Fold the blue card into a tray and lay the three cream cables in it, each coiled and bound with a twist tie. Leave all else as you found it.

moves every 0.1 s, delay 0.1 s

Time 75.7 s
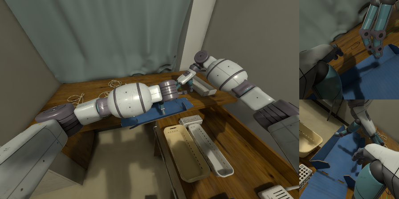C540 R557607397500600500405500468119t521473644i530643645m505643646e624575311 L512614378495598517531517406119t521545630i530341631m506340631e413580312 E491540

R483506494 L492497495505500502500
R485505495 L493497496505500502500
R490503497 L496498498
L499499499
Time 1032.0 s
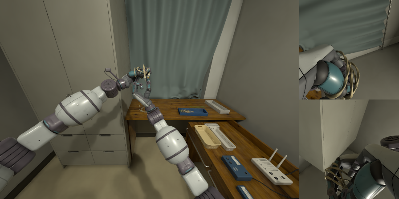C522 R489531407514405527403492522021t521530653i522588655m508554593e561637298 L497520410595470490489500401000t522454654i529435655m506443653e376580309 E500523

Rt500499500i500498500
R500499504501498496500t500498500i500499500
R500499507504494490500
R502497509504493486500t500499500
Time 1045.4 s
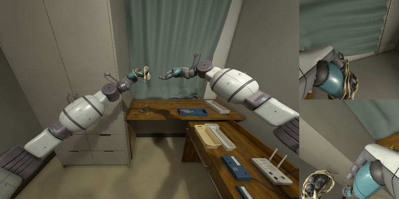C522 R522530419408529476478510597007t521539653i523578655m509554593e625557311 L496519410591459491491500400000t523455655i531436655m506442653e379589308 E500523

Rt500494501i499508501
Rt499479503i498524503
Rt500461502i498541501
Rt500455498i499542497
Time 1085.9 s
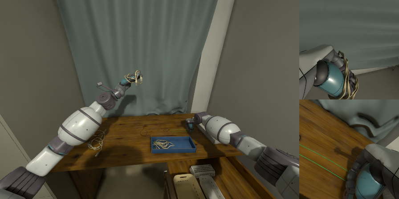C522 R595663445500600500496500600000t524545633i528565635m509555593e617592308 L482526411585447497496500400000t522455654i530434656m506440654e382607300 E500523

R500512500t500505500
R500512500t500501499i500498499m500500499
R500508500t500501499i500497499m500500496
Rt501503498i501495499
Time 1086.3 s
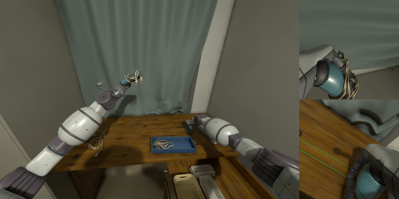C522 R595667445499600500496500600000t524549634i528565635m509555593e615593309 L482525411585447497496500400000t522455654i530434656m506440654e382607300 E500523

Rt501505498i501494498m500499496
Rm500500496
Rm500500496
Rm500500496
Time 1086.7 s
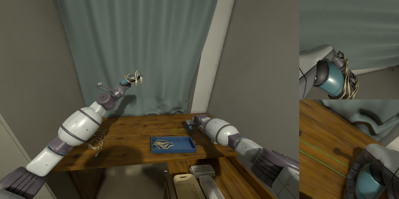C522 R595668446499600501496499600000t524548633i528564634m509554589e615594309 L482526411585447497496500400000t522455654i530434656m506440654e383607300 E500523

R503506495m500500496
R511506486m500500496
R519506478499501499500t501505498m500500496
R524506475499502499500m500500496e528499478
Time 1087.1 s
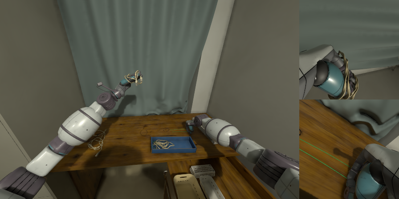C522 R596668444499600501496499600000t524549633i528564634m509555583e618594307 L482526411585447497496500400000t522455654i530434656m506440654e383607300 E500523

R523506475499503500500m500501497e527498478
R521506475499506500500e526499477
R519506474499509500500e525500476
R518506472499512500500
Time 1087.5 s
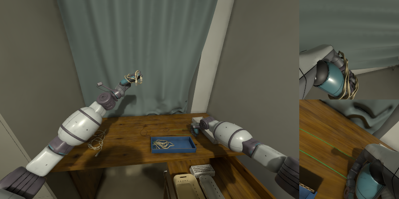C522 R605668434500600501501499600000t524549633i528564634m509555579e629593298 L482526411585447497496500400000t522455654i530434656m506440654e382607300 E500523

R516506471499515500500
R514506470499517500500
R511506470499520499500
R509506469498522499500
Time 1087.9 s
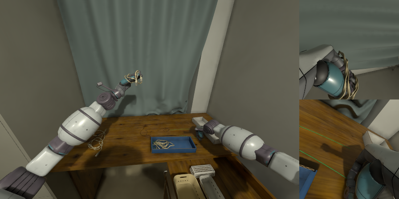C522 R611667423499600501521499598000t524549633i528564634m509555579e638593288 L482525411585447497496500400000t522455654i530434656m506440654e383607300 E500523

R505506469498523500500
R503506468498524500500e507502488
R501506468499526499500e504503491
R500506468499526499500e502505494
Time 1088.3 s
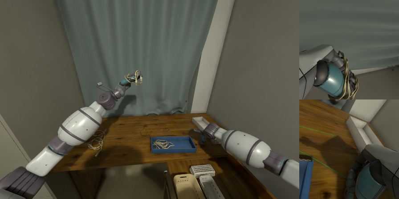C522 R613668411499600501551500586000t524549633i528564634m509555579e643594281 L482526411585447497496500400000t522455654i530434656m506440654e383607300 E500523

R499506468498526499500
R499506467498527499500
R498506468498527499500
R497506468498527500500
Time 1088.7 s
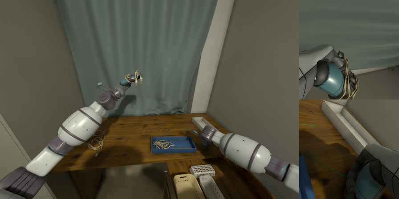C522 R613667398500600502580499561000t524549633i528564634m509555579e644597278 L482525411585447497496500400000t522455654i530434656m506440654e383607300 E500523

R496506468497527500500e494509502
R496506467497527500500e493509503
R497505473498523499500
R498505485
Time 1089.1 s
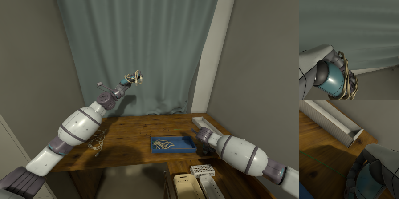C522 R611667386499600502596500526000t524549633i528563634m509555579e642600278 L482525411585447497496500400000t522455654i530434656m506440654e383607300 E500523

R499505495498504499500
hold
hold
R500499498t501504498i501497499
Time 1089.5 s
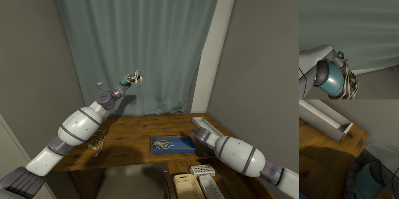C522 R611668382500600501599499515000t524549633i528563634m509555579e641602279 L482525411585447497496500400000t522455654i530434656m506440654e383607300 E500523

R500493498t501500499i500503500m500499505
R501489497t500494500i499509501m500498509
R502489495t500492501i498511501m500500509
R503494491i498509501m500500508
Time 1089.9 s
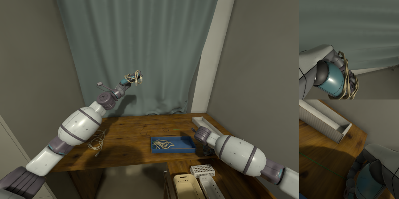C522 R610665381500600500599500515000t524547633i528567635m509554583e641601278 L482525410585447497496500400000t522455654i530434656m506440654e382607300 E500523

R503498489t500496500m500501506
R504500489t500499500
R504501488
R504501488
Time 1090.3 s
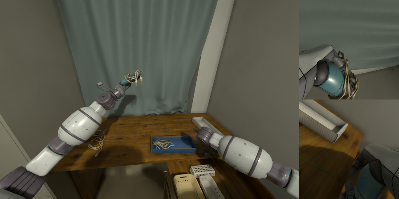C522 R612663377501600500599499515004t524541633i526576636m509555592e644600275 L482525411585447497496500400000t522455654i530434656m506440654e382607300 E500523

R504501488
R502500493
hold
hold
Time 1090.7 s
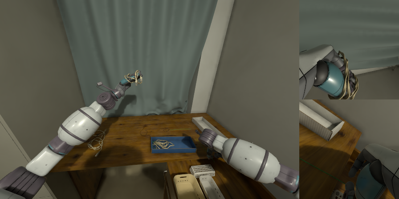C522 R613663373501600501599499515004t524541633i526576636m509555593e647599272 L482525411585447497496500400000t522455654i530434656m506440654e382607300 E500523

R500501500
hold
hold
hold
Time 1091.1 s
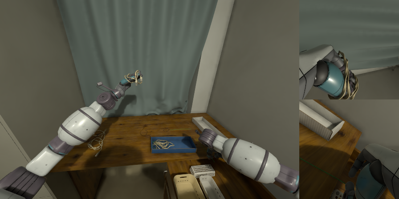C522 R613663373501600500599499515004t524541633i526576636m509555593e647599271 L482525411585447497496500400000t522455654i530434656m506440654e382607300 E500523

R500501499 L500500500
hold
hold
hold
R500506499e501498500
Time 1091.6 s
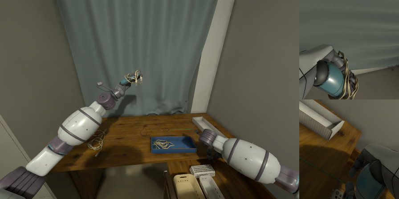C522 R613663373500600500599499515004t524541633i526576636m509555593e647599271 L482525411585447497496500400000t522455654i530434656m506440654e382607300 E500523

R500511498
R500514497
R499513497
R499509498
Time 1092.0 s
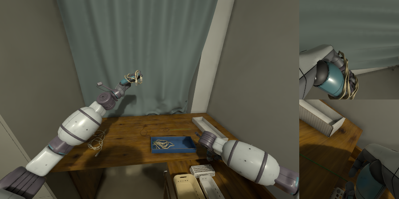C522 R613668372501600500599499515004t524541633i526576636m509555593e647599271 L482525411585447497496500400000t522455654i530434656m506440654e382607300 E500523

hold
hold
Rt500503500i500498500
Rt500506500i501495500
Ri501495500
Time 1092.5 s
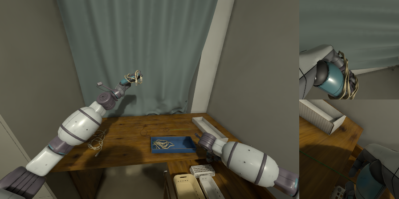C522 R613669372500600500599499515004t524541633i526576636m509555593e646600271 L482525411585447497496500400000t522455654i530434656m506440654e382607300 E500523

Rt500504500i501495500
Rt500503500i501495500
Rt500503500i500495500
Rt500504500i500496500
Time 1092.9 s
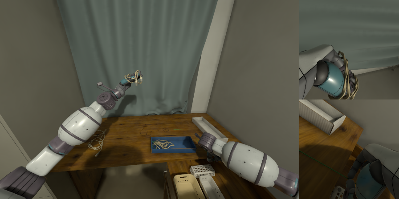C522 R613669372500600500599499515000t524547634i527570636m509555593e646600271 L482525411585447497496500400000t522455654i530434656m506440654e382607300 E500523

Rt500504500i500496499
Rt500505499i501495498
Rt500505499
Rt500505499
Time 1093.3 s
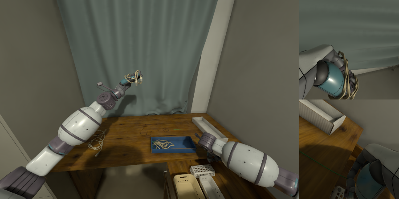C522 R613669372501600500599499515000t524550634i528566636m509555593e646600271 L482525411585447497496500400000t522455654i530434656m506440654e382607300 E500523

Rt500502498i500498498
Rt501505497i501495497m500499497
Rt501507495i501492495m500499496
Rt501508496
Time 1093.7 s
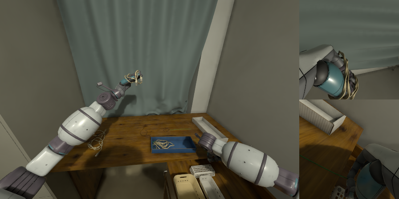C522 R613669372501600500599499515000t524551634i528566636m509555592e646600271 L482525411585447497496500400000t522455654i530434656m506440654e382607300 E500523

Rm500500496
Rm500500496
Rm500500496
Rm500500496
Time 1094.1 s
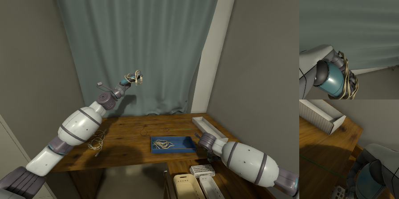C522 R613669372501600500599499515000t524551633i528565635m509554587e646600271 L482525411585447497496500400000t522455654i530434656m506440654e382607300 E500523

Rm500500496
Rm500500496
Rm500500496
Rm500501497
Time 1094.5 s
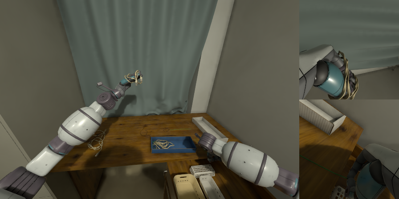C522 R613669372501600500599499515000t524551633i528565635m509554583e646600271 L482525411585447497496500400000t522455654i530434656m506440654e382607300 E500523

hold
Rm500501499
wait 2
R500493500
R500487500
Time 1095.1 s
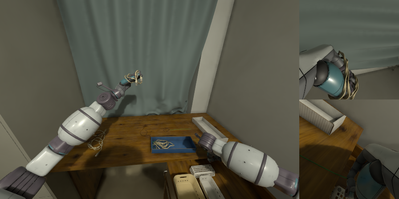C522 R613669372501600500599499515000t524551633i528565635m509555579e646600271 L482525411585447497496500400000t522455654i530434656m506440654e382607300 E500523

R500480500
R500477500
R500470500
R500464500e506485503
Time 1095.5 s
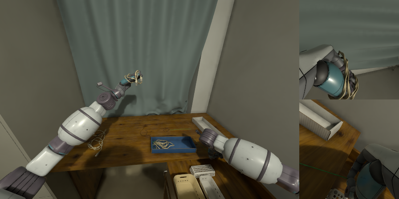C522 R613662372501600500599499515000t524551633i528565635m509555579e647598271 L482525411585447497496500400000t522455654i530434656m506440654e382607300 E500523

R501460500
R500458500
R500458500
R500460501
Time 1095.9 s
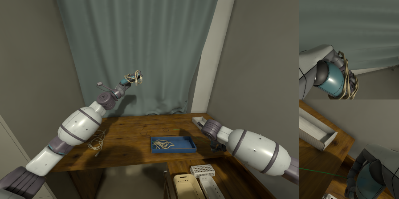C522 R613643371500600501599499515000t524551633i528565635m509555579e650592272 L482525410585447497496500400000t522455654i530434656m506440654e382607300 E500523

R500475500
R500491500
hold
hold
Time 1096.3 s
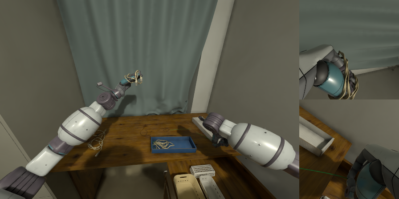C522 R613635371500600500599500515000t524551633i528565635m509555579e650589273 L482525411585447497496500400000t522455654i530434656m506440654e382607300 E500523

hold
hold
hold
hold
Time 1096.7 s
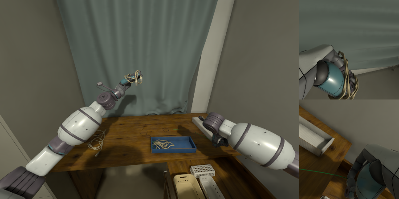C522 R613635371500600500599500515000t524551633i528565635m509555579e650589273 L482525410585447497496500400000t522455654i530434656m506440654e382607300 E500523

hold
hold
R499497502500499500500
R495479509499494500500e499490508
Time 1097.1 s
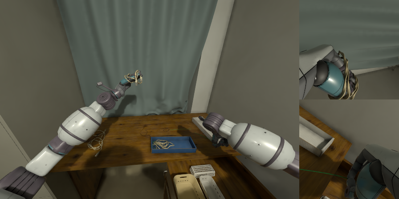C522 R613635371500600500599500515000t524551633i528565635m509555579e650589273 L482525410585447497496500400000t522455654i530434656m506440654e382607300 E500523

R491460516497489499500e496483516
R488449520497486498500e494479520
R487449521497486498500e494478521
R487450521497486498500e494475522
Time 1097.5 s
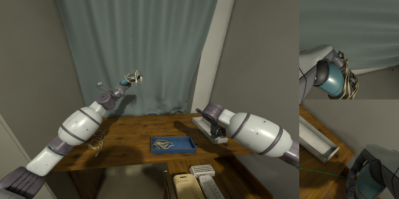C522 R610621377502600497596499528000t524551633i528565635m509555579e649584279 L482525411585447497496500400000t522455654i530434656m506440654e382607300 E500523

R488449521497486498500e493474521
R488448521497485499500e492475520
R487449521497485499500e490476520
R487451520497486498500e489475520
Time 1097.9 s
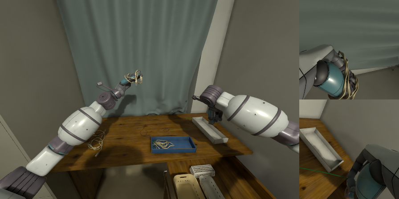C522 R604597387506600493587499550000t524551633i528565635m509555579e646573288 L482525411585447497496500400000t522455654i530434656m506440654e382607300 E500523

R486449520498486498500e491464518 L500500500
R483451519498486498500e493453516 L500503500500500501500
R481453517498487498500e492449514 L500505500
R477454516498487497500e488456515 L499505500500500502500
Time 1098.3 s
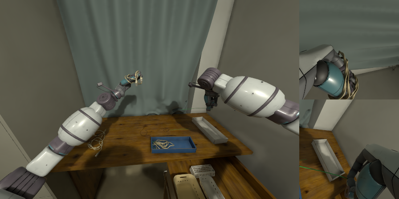C522 R599579394510599490576499565000t524551633i528565635m509555579e642558296 L482526411585447497496500400000t522455654i530434656m506440654e382607300 E500523

R474455515499488496500e485459515 L499507500
R471460513499488496500e482466516 L498511500500499503500
R467460512499488496500e480465515 L499512500500499503500
R464461510500489495500e477464515 L499512500500499504500
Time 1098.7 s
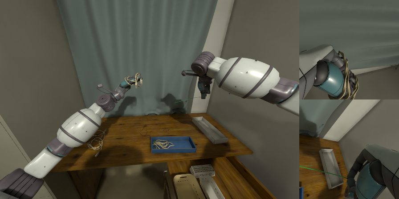C522 R587558401518598490561497579000t524551633i528565635m509555579e635541302 L482530411587450497497500400000t522455654i530434656m506440654e381608299 E500523

R461463508500489494500e475462514 L500517500500500504500
R458466507500489494500e474463513 L498518500500500505500
R455466507500490494500e470465514 L499519500500500505500
R454468506500490494500e469462511 L498520500500499505500
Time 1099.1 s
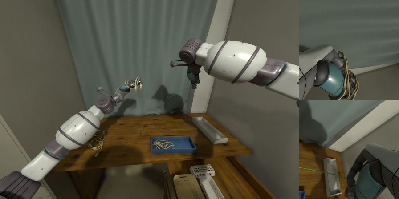C522 R573545404527596492549493587000t524551633i528565635m509555579e625525308 L482536411589455497497500400000t522455654i530434656m506440654e380609297 E500523

R453466506501490494500e467463510 L498519500500499505500
R454467505501490494500e467473511 L498520499500499506500
R454467505501490494500e464478513 L499519499501499506500
R455468506500490494500e462478512 L499521500500499505500
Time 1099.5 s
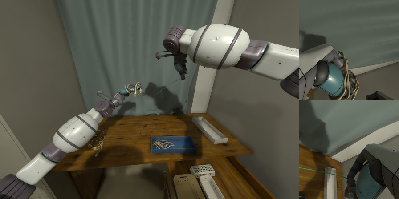C522 R552529407537593498534489593000t524551633i528565635m509555579e611511314 L481546411593462499499500400000t522455654i530434656m506440654e377609295 E500523

R454468506500490494500e462479510 L500521501500500505500
R454467506501490494500e461478508 L499518501500500505500
R457471505501490494500e463479506 L499519500500499505500
R473481502501494496500e476486503 L498512499
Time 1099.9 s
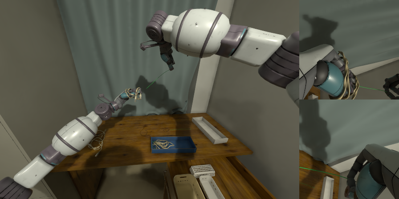C522 R533516410546589503519486597000t524551633i528565635m509555579e595502318 L481555411595469499499500400000t522455654i530434656m506440654e376610292 E500523

R491493500e491496502
L502499500500500501500
hold
hold
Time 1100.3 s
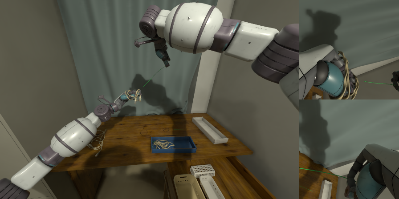C522 R528512411548588505515485598000t524551633i528565635m509555579e589499318 L481557410596471500500500400000t522455654i530434656m506440654e374610291 E500523

L499500500
hold
L499500500
hold
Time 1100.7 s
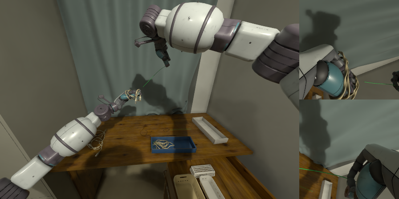C522 R528512411548588506515485598000t524551633i528565635m509555579e589499318 L481556411596471500500500400000t522455654i530434656m506440654e374610292 E500523

hold
hold
hold
hold
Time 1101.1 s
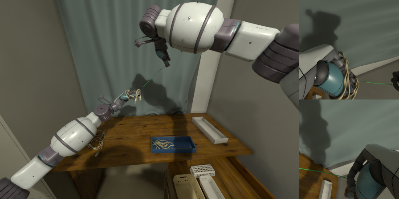C522 R528512411548588506515485598000t524551633i528565635m509555579e589499318 L481557411596471500500500400000t522455654i530434656m506440654e374610291 E500523

hold
hold
hold
hold
